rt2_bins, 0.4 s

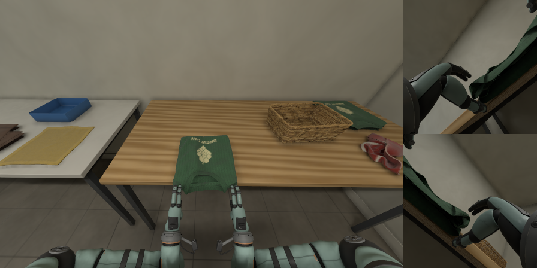R 426 -123 9, 97 1 -25, 25 0 97, 70, tips 13 -2 104, 18 80 105, 3 80 105. L 428 86 10, 97 1 -25, -25 0 -97, 69, tips 12 2 104, 18 -80 105, 4 -80 105. Base. Head 0 30. Camera 175 0 534, 77 0 -64, 0 -100 0

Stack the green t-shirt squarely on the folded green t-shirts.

0 141 128 128 128 130 128 34 128 128 128 128 128 128 128 128 128 141 128 128 128 131 128 35 128 128 128 128 128 128 128 128 128 128 128 128 128 128
